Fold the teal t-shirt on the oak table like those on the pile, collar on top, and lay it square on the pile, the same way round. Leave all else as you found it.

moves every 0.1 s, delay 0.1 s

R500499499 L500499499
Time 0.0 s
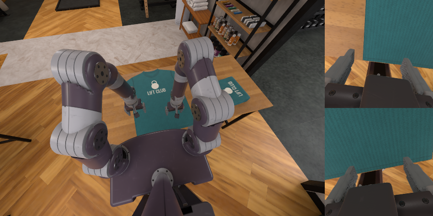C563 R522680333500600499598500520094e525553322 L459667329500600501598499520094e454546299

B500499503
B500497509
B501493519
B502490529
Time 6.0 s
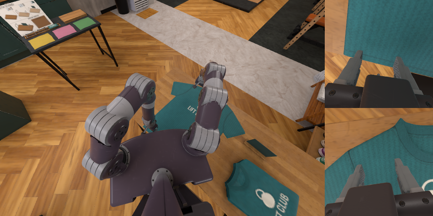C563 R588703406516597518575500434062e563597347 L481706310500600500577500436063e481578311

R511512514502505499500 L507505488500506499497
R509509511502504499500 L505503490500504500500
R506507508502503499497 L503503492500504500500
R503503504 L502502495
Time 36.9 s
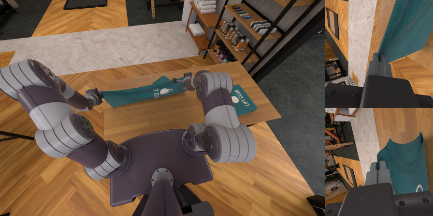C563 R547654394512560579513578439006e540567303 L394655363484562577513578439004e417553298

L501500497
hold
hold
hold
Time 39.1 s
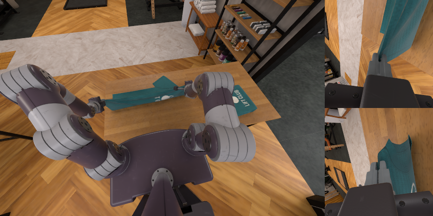C563 R550664382514567573514572432006e541567303 L397664350486570570514572432004e414556297

R505517480495500499500 L505517479495500499500
R505519480495500499500 L505518479495500499500
R505519480496500499500 L505518480495500499500
R505519480496500499500 L505519481496500499500
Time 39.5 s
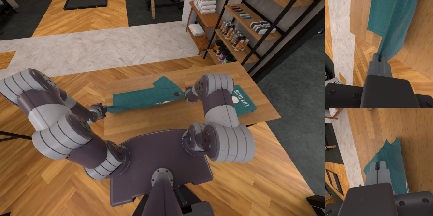C563 R551672373514572568515566427006e542568303 L398672342487574566515567427004e410560297

R504520480496501500500 L504519481496500499500
R504520481496501499500 L504520481496500499500
R505520481496500499500 L505520481495500500500
R505520481495500499500 L505519481495500500500
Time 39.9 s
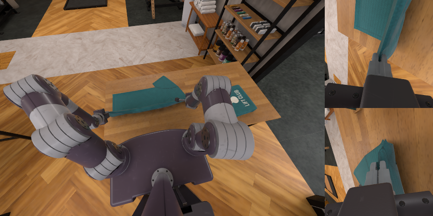C563 R553681365516575564516562423006e542572305 L400681334488578561516562423004e406566298

R505520481495500499500 L505519481495500499500
R504520482496500499500 L504520482496500499500
R504520482496500499500 L504520482496500499500
R504521482496500499500 L504520482496500499500e488519502
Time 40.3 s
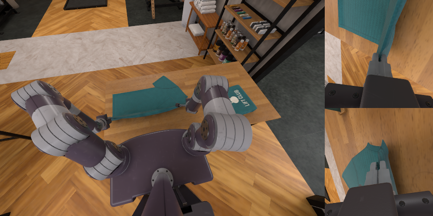C563 R554690358516579559517557419006e544576309 L402690326489582556516557419004e402573298

R505521482495500499500 L504521482495500499500
R504521482495500499500 L504521482495499499500
R504520482496500499500 L505519482496500499500
R505520481496500499500 L505519481496500500500
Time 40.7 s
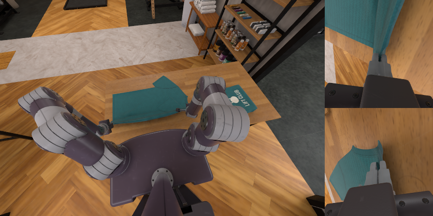C563 R556699350517583553517551416006e545582313 L403699319490586550518551416004e398581299

R505518480496500499500 L504518480496500500500
R505516479497500499500 L504516479496500499500
R504514479497501499500 L505514480496500499500
R504512481497501500500 L505511481
